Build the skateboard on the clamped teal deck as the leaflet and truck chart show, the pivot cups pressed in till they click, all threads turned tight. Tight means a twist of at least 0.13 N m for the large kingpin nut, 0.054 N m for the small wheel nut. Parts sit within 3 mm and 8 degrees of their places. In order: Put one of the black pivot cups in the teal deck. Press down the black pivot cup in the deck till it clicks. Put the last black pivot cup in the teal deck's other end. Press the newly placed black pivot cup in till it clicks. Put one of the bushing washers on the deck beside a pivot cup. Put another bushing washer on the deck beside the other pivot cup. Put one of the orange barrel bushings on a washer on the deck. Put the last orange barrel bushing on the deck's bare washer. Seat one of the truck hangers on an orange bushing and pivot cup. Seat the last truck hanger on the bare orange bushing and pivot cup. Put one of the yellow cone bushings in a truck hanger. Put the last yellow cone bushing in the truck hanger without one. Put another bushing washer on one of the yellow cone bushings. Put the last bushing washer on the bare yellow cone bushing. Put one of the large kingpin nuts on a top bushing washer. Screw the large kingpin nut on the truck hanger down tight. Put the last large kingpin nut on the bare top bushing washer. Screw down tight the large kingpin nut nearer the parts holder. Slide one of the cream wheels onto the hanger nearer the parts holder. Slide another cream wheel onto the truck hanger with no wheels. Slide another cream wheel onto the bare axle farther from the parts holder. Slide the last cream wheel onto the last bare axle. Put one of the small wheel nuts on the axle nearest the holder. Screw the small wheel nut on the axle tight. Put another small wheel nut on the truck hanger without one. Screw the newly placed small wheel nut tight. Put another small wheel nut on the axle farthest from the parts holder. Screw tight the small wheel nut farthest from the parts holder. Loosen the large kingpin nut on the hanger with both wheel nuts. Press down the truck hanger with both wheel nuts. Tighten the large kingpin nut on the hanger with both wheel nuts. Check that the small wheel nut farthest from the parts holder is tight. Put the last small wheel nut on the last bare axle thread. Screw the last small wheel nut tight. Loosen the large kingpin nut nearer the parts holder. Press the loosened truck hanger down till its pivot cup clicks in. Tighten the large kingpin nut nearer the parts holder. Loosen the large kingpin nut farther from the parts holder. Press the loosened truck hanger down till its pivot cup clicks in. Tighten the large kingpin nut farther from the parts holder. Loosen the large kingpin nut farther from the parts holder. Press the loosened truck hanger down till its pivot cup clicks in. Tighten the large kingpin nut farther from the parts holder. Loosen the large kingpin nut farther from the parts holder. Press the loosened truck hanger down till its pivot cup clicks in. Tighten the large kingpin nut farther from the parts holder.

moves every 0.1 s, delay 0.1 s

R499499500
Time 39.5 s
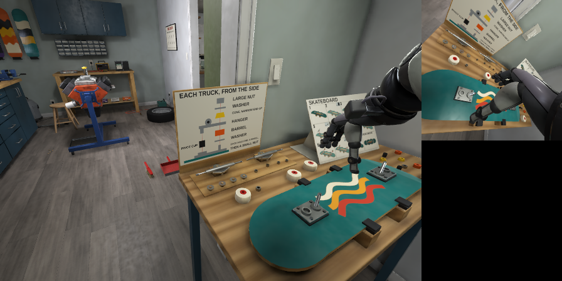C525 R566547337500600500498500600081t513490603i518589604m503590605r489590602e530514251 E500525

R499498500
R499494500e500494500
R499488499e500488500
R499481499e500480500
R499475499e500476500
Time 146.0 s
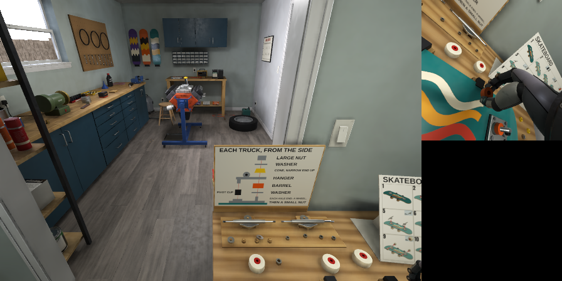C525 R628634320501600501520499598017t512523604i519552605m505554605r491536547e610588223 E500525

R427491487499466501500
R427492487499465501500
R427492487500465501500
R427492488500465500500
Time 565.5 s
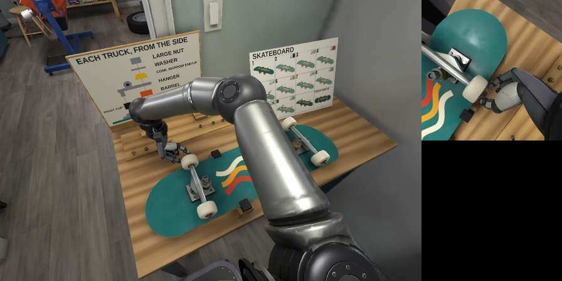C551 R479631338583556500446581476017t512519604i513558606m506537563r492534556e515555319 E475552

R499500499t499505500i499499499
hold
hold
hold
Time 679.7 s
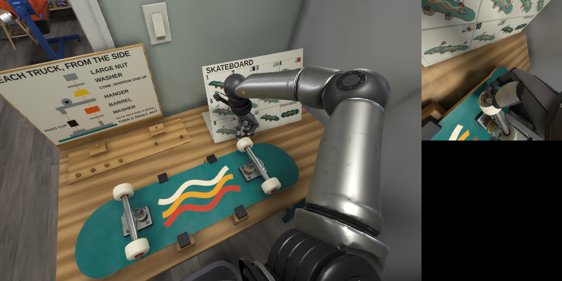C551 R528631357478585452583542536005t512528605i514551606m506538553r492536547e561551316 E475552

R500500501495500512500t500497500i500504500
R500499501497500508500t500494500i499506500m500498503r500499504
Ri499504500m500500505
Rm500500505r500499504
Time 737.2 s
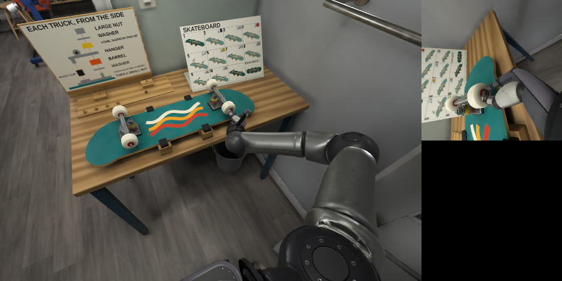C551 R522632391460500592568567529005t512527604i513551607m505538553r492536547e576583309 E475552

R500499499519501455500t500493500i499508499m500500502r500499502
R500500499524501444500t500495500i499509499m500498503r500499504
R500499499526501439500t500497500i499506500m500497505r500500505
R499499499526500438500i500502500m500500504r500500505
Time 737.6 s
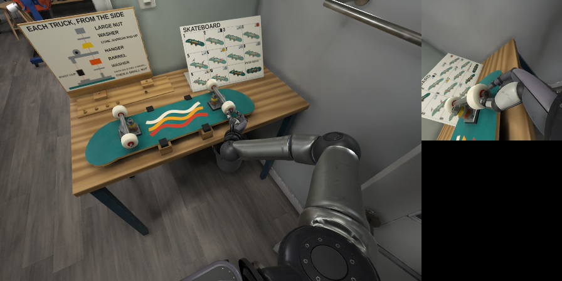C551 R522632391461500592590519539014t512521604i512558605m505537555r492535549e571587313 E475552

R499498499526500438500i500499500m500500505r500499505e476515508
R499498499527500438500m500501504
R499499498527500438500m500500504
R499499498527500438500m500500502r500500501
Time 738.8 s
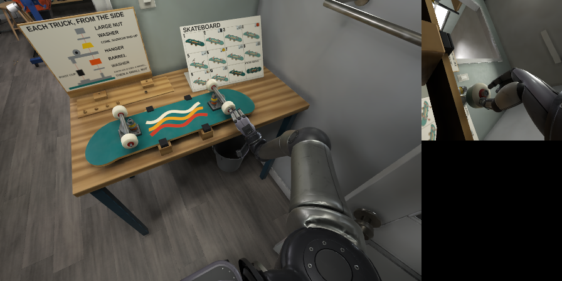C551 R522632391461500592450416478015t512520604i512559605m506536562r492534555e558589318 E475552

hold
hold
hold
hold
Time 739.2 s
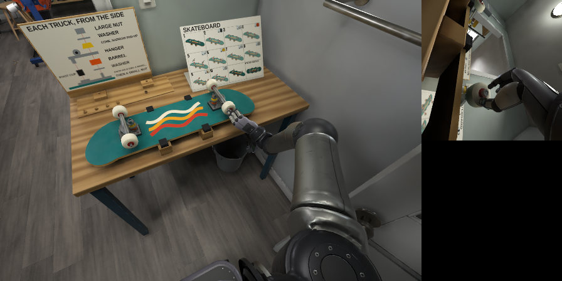C551 R522632391461500592429437469015t512520604i512559605m506536562r492534555e559583319 E475552

R499499499t500504500i500495500
R498499499500500501500t500505500i500494500
R498499500500500502500
R498499500499500502500t500504500i501494500
R499499499499500502500t500504500i501494500
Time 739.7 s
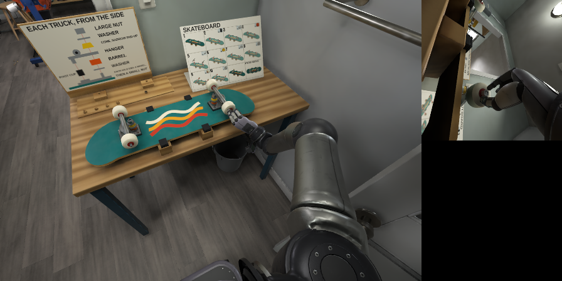C551 R522632391461499592429437469008t512524604i513554606m506536562r492534555e559583319 E475552

R499499499498500504500t500504500i501494500
R499499499495500514500t500504500i500494500
R499499500490500525500t501506498i501492497
R499499500486500535500t502514495i503486494m500500498r500500498
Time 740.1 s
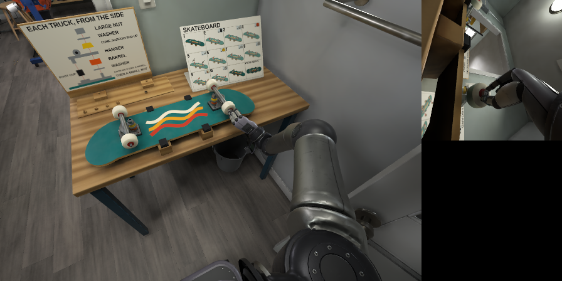C551 R521632391461500592433432471004t512527605i513549606m506536562r492534555e558584319 E475552

R500499501483500540500t503520492i504481490m500500497
R500500500482500543500r500500497
R500500499482500544500t504520493i503481492m500500497
R500500499482500544500m500500497r500500498
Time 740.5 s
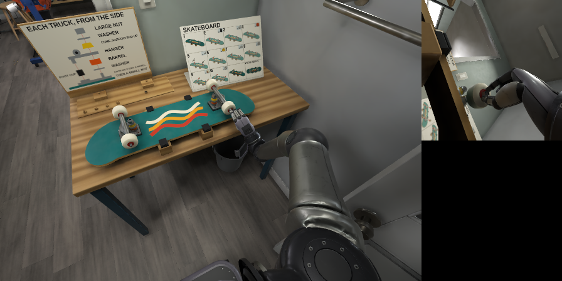C551 R522632392461500592468406486002t511528604i513548605m506536559r492534553e557590318 E475552

R500500499482500544500r500500498e502510496
R500499499482500544500
R500499499482500543500i504480491m500500497r500500498
R500499499482500543500
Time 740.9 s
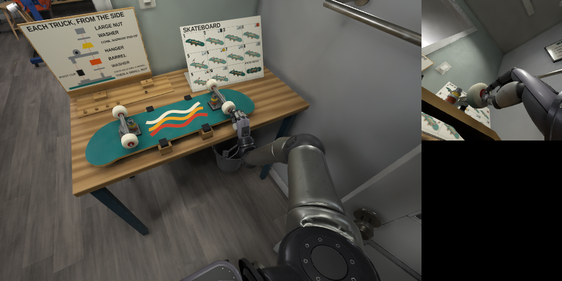C551 R522632392461500592518402507001t511529604i513548606m506536557r492534551e557594317 E475552

R499499499482499543500r500500498
R499499499482500544500
R499499499482500544500m500501499r500501498
R499499499482500544500
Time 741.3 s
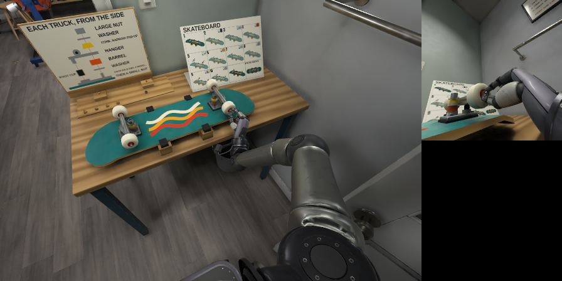C551 R522632392461500592562426526001t512528604i513548606m506536554r492534549e559593316 E475552

R499499499482500543500e516494495
R499499499482500543500
R499499499483500541500t505519492r500501499
R499499499488499529500
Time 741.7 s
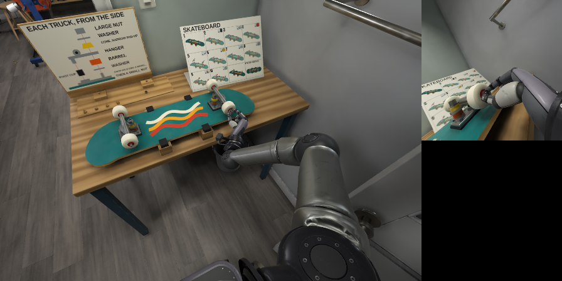C551 R522632392461500592589473537002t511528604i513548606m506537553r492535547e564591315 E475552

R499499499494499516500
hold
hold
hold
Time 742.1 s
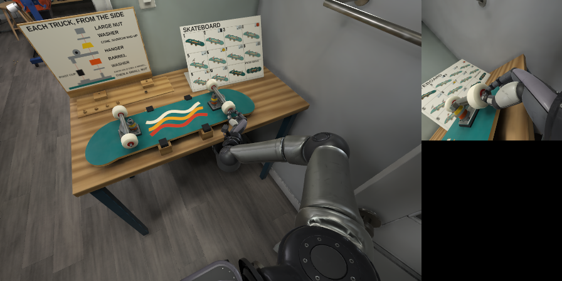C551 R522632392461499592592501539002t513529604i513548606m506537553r492536547e567589314 E475552

R499499499496500509500
R499499499492500518500
R499498499489500526500
R499498499489500527500
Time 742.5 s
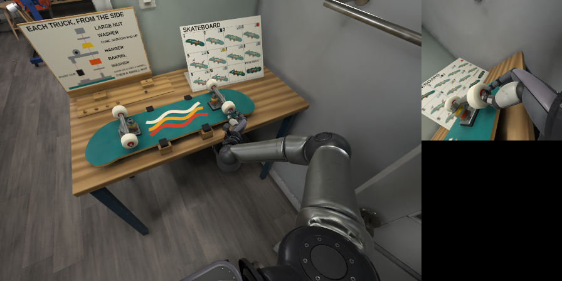C551 R522632392461500592591510539002t513528604i513548606m506537553r492536547e568588314 E475552

R499498499492500520500
hold
R499499498498500504500
hold
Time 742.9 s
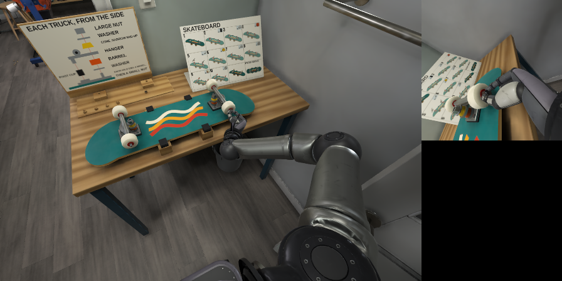C551 R522632392461500592586536537002t512529604i513548606m506537553r492536547e571586312 E475552

hold
hold
R499499499497500507500
R499499499494500514500
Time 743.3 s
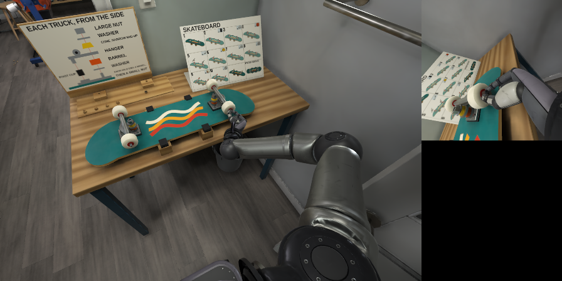C551 R522632391461500592586537536002t512529604i513548606m506537553r492536547e571586312 E475552

R499499499492500520500
R499499499492500521500
R499499499494500516500
hold
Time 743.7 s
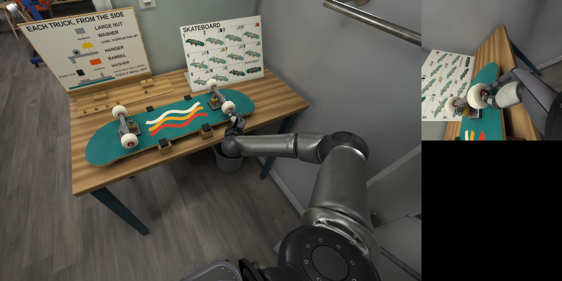C551 R522632392461500592577554533002t511528604i513548606m506537553r492536547e573585311 E475552

hold
hold
hold
hold
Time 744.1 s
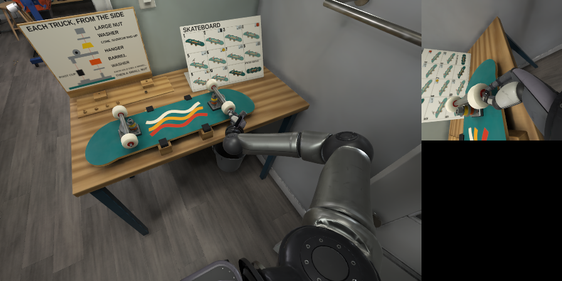C551 R522632392461499592573561531002t510529604i513548606m506537553r492536547e575584311 E475552

R499499499498499504500
R499499499497499507500
R499499499496499510500t507519493
R499499499496500511500
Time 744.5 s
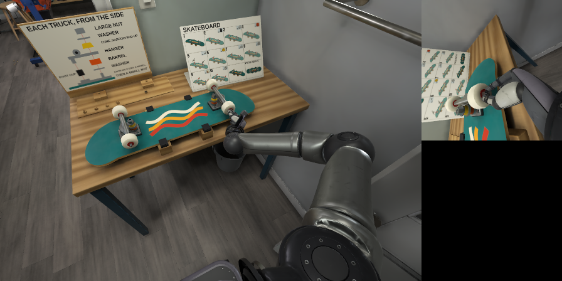C551 R522632392461500592571564530002t510528604i513548606m506537553r492536547e575584310 E475552

R499498499497500508500
hold
hold
hold
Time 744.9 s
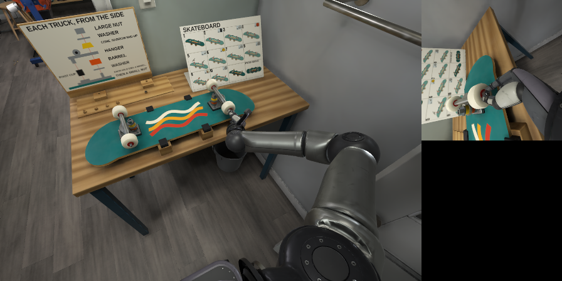C551 R522632392461499592564571528002t510528604i513548606m506537553r492536547e576583309 E475552

R499499498501500496500t507515495i503485494
R499499497503500492500t503505499i501495499
R500499497505500488500t500499500i499501500
R500499498506500487500t499498500i499502500e497506501
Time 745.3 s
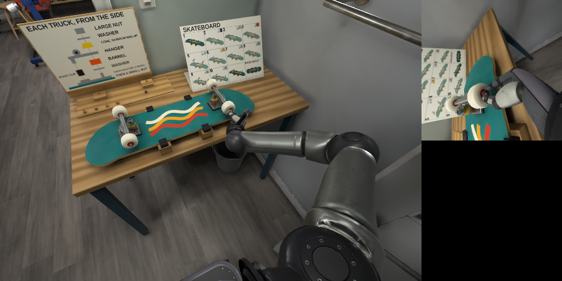C551 R522632391461500592567569529002t511528604i515549606m506537553r492536547e576583309 E475552

R500499498506500487500t499496500i499502499
R500499498506500485500t500495500i500503499
R500499499511500473500t501493500i499509499m500500502r500499504
R500499499518501458500t502496500i499507500m500499506r500498505
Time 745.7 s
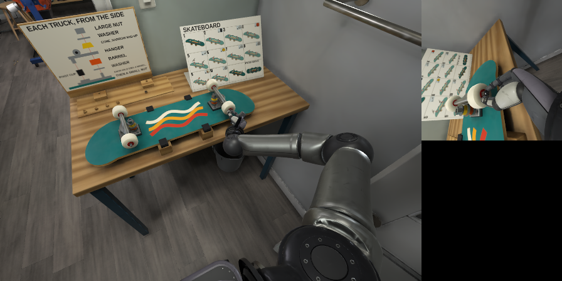C551 R522632391460500592576556533007t510525604i513552605m506537553r492536547e575585310 E475552

R500499499523501447500m500500505r500498506
R499499499525501443500i500501500m500500505r500499505
R499499499525500442500m500500502r500500504e476515508
R499498499525500442500m499500502
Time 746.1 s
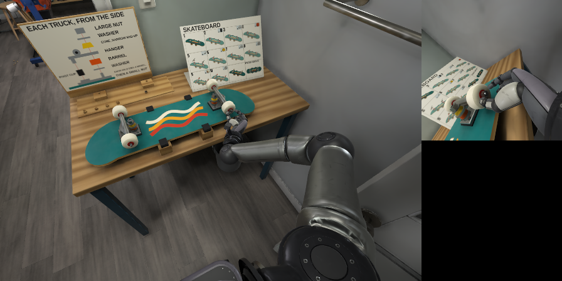C551 R522632391461500592592502539015t512521604i513559605m506537559r492534553e567589314 E475552

R499499498525500441500m499500502
R499499498525501442500
R499499499525501442500m500500502
R499498499525501442500
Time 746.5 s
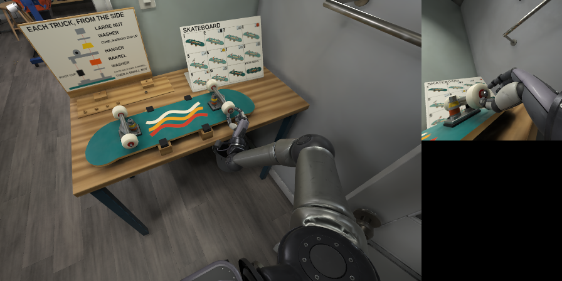C551 R522632391461500592569434529015t512521604i513558605m505537561r492534555e560593316 E475552

R499498499525500442500e494501502
R499498499523500445500
R499499499517500460500
hold
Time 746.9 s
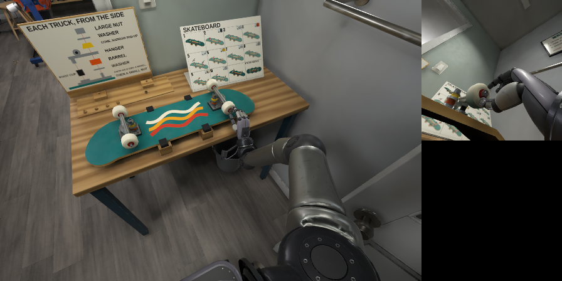C551 R522632391461499592512401504015t512521604i513559605m505537562r492534555e557593317 E475552

hold
hold
hold
Rt501503500i500496500
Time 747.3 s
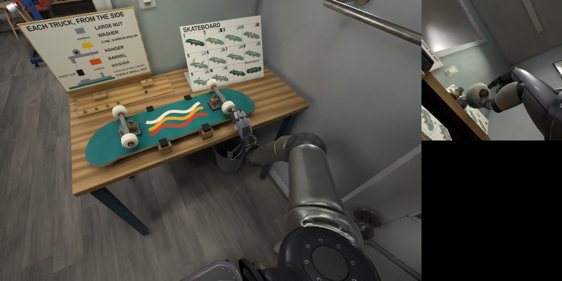C551 R522632391461499592493400496015t512521604i513559605m505537562r492534555e557593317 E475552

R500498500499500501500t501504500
R499498500499500502500i500496500
R499498500499500502500t500503500i500495500
R499499499499500502500t500503500i500495500
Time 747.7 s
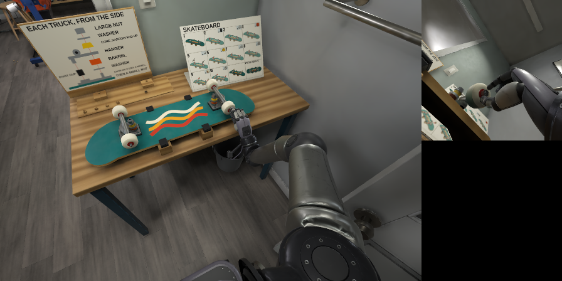C551 R522631391461499592494400497009t513524604i513555605m505537562r492534555e557592317 E475552

R499499499499500503500i500495500
R500499500496500510500t500503500i500495500
R499499500493500518500t500501500i500495500
R499499500490500525500t500498500
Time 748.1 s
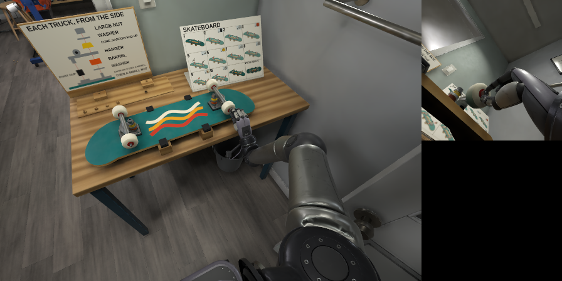C551 R522631391461499592501400500005t513526604i513550606m505537562r492534555e557593317 E475552

R499500500489500527500t501506498i501493497
R500500500491500521500t502515495i502487494m500500497r500500498
Rt503521493i504482491
R500500499r500500497
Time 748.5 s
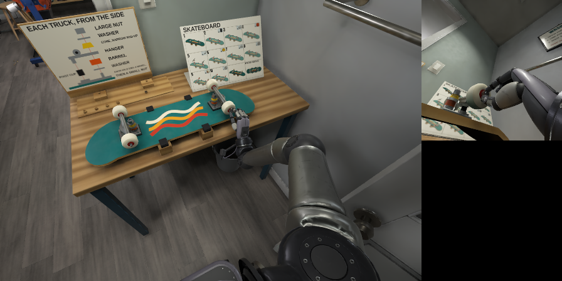C551 R522631392461499592528405511003t511527604i513548605m505537561r492534554e557594317 E475552

Rm500500497
Rr500500498
Rm500500497r500500498
R500500499500500501500
R500500499499500502500t506518493m500500497r500500498
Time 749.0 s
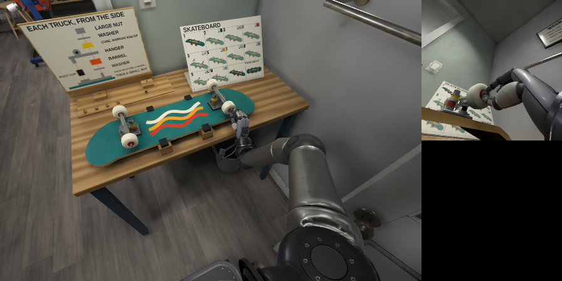C551 R522631392461499592530405512003t510527604i513548605m505537557r492534551e557594317 E475552

R500500499498500504500
R500500500498500505500m500500498r500500498
R500499500498500504500m500500498r500501498
hold
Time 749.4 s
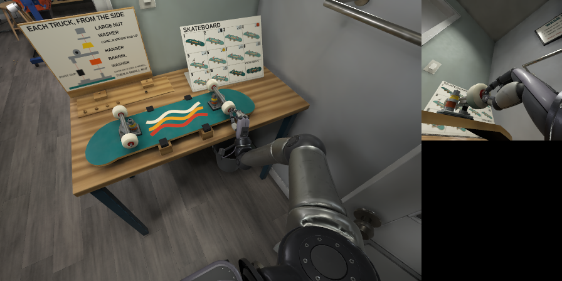C551 R522631392461499592534407514002t510528604i513548605m505537555r492534549e557594317 E475552

hold
R500500499
Rt507519493m500501499r500501499
hold
Rt506514495i502487495
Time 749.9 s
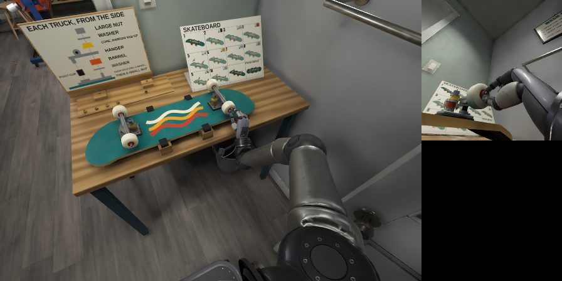C551 R522631392461499592535407514003t510527604i513548605m505538553r492536547e558594317 E475552

R500500499502500496500t502505499i501495499m500499500
R501499498504500492500t500499500i500501500r500499501
R500499498505500488500t499498500i500502500m500499501
R500499499506500487500t499497500i499502499
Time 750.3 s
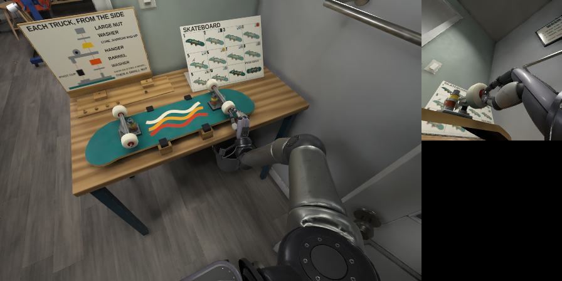C551 R522632391461499592530405512005t511526604i513550606m505537553r492536547e557594317 E475552

R500499498505500487500t499496500i499503500
R500499498505500488500t501496500i500507499m500501503r500499503
Ri500506500m500500504r500499505
R500499498502500496500t502498500m500498505
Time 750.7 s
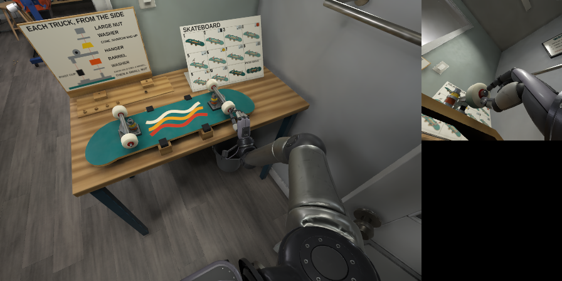C551 R522632391461499592516401506011t511522604i513554605m505537555r492534549e557593317 E475552

Rm500499505r500500505
R499499499m500500504
Rm500501503
Rm500500502
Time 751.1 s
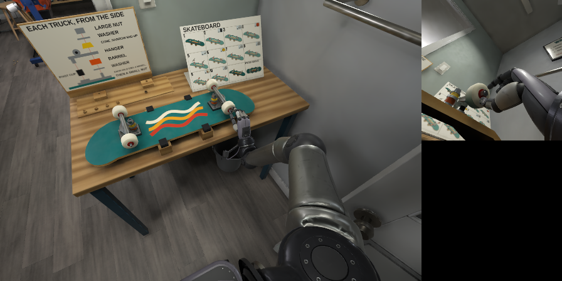C551 R522632391461499592514401505013t512521604i513557605m505536560r492534555e557593317 E475552

R499499499502500494500i500501500m500500502
R499499499507500484500e502499499
R499499499509500480500
R499499499507500485500
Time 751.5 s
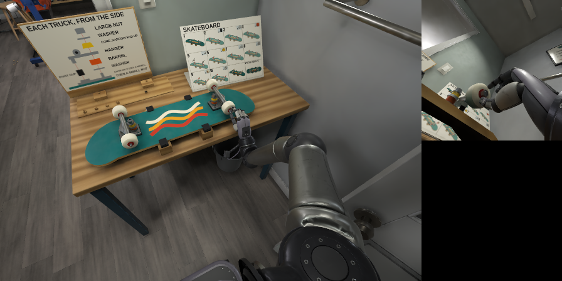C551 R522631391461499592504400501014t512521604i513558605m505536562r492534555e557593317 E475552

R499499499503500492500
hold
hold
hold
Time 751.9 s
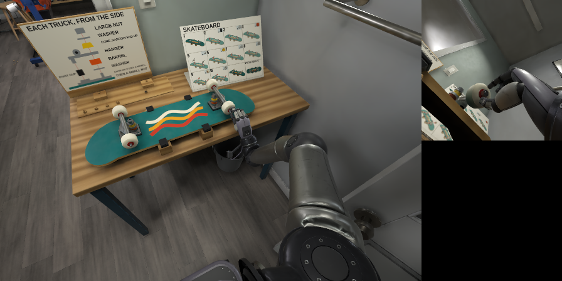C551 R522631391461500592494400497014t512521604i513558605m505536562r492534555e557593317 E475552

R499499499500500501500t501503500i500497500
R499499500i500496500
R499499500499500502500
R499499500499500502500t500503500i500496500
R500499499499500502500i500496500
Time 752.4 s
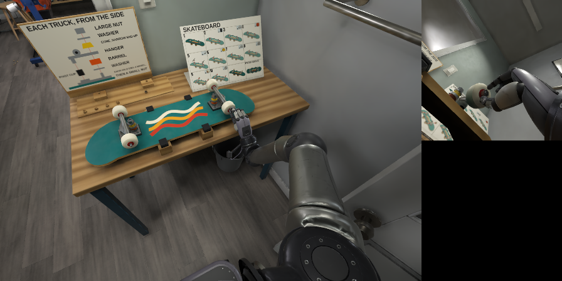C551 R522631391460499592495400497010t513524604i513555605m505536562r492534555e557593317 E475552

R500499499499500503500i500496500
R499499499496500510500t500502500i500496500
R499499500493500518500t500503500i500496500
R498499500490500525500i501496500
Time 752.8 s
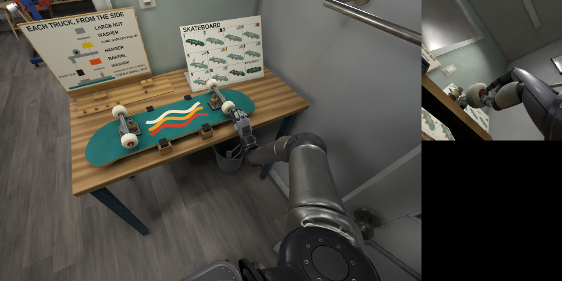C551 R522631391461500592500400499006t513526604i513551605m505536562r492534555e557593317 E475552

R499499500489500527500t500498500i500497500
R499499499491500521500t501506499i501494498m500500499
Rt502513496i502487495m500500497r500500497
Rt503520493i503482492
